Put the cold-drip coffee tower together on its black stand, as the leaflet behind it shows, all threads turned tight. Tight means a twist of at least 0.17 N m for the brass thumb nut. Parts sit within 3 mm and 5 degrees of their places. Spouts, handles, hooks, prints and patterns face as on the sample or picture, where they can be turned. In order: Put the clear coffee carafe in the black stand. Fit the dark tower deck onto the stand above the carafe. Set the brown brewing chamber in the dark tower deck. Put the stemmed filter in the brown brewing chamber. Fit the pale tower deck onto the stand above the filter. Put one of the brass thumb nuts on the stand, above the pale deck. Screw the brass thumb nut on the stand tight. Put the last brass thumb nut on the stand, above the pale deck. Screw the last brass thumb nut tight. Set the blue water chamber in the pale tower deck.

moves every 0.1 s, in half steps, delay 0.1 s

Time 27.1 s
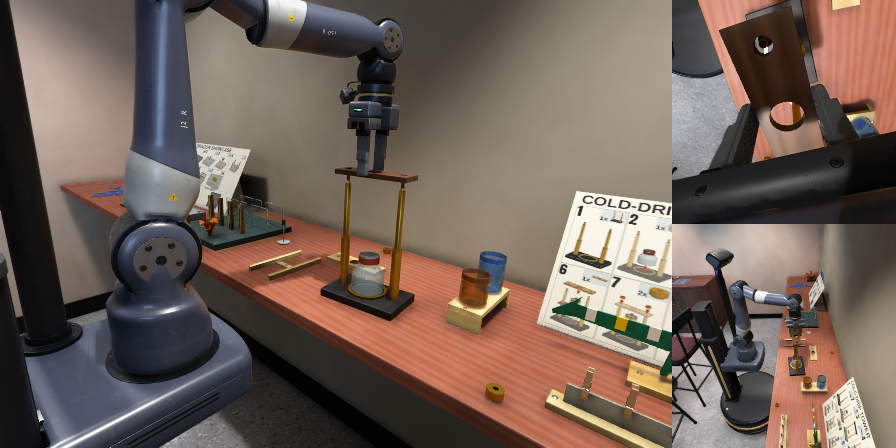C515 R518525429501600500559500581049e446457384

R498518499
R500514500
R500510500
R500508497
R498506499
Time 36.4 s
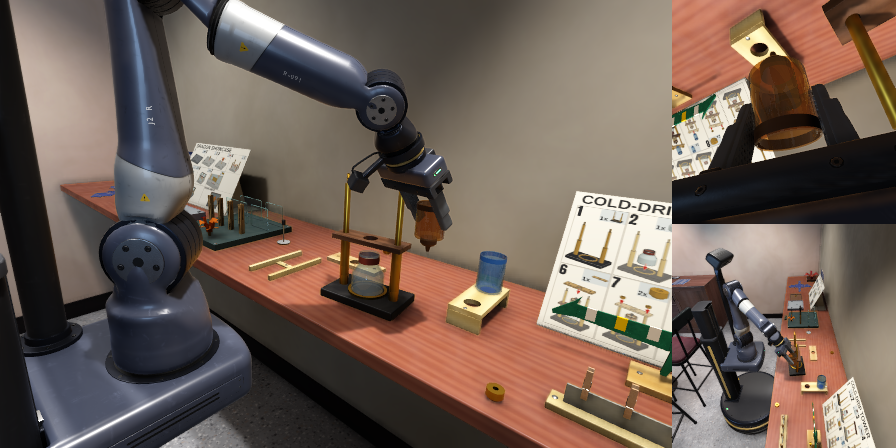C515 R541540402548582532444501583050e439456378

R408484542500476503500
R420490559499476502500
R434494567500480500500
R449498564502484501500
R466498549502490501500
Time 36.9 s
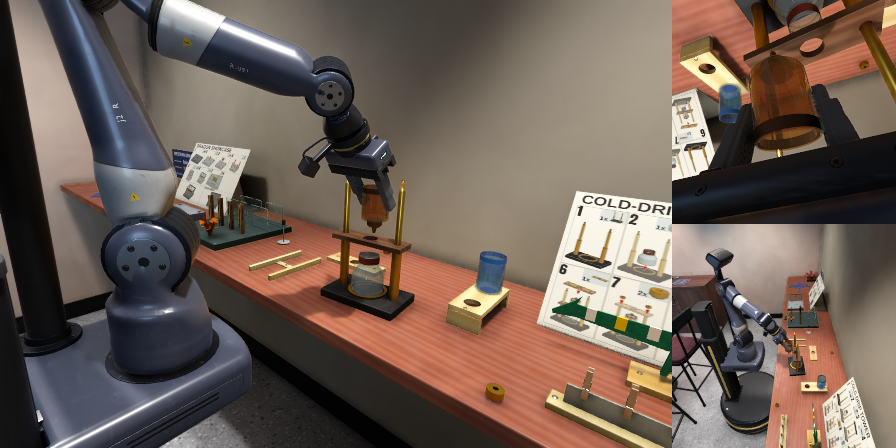C515 R519536415541582540428501570050e419457374

R479498532
R492500514500498500500
hold
hold
hold
R500498500
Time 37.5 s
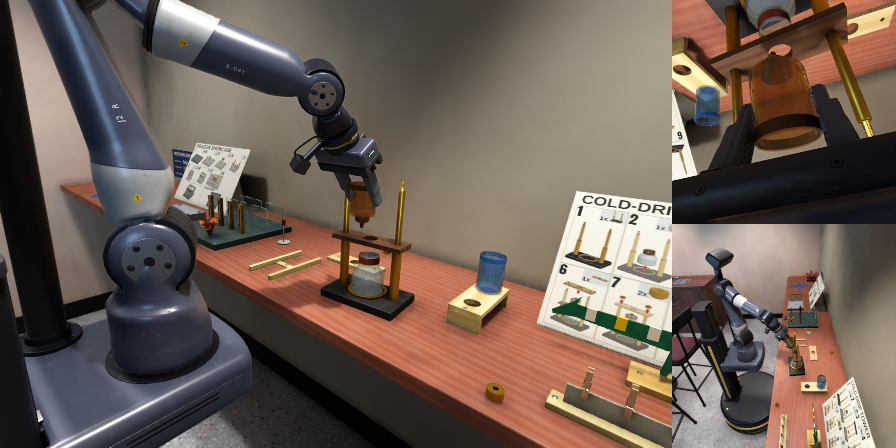C515 R515536421539582542426501567050e418458372

R502500501
R508502509
R517506521
R522510530
R523514532
R517518521
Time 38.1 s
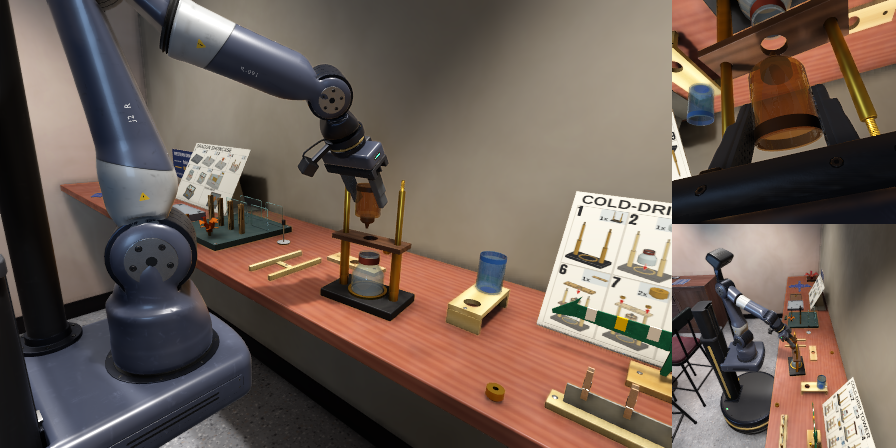C515 R519538426539582542426501567050e423457373

R508524509
R502530501
R500532500
R500530500
R498528499
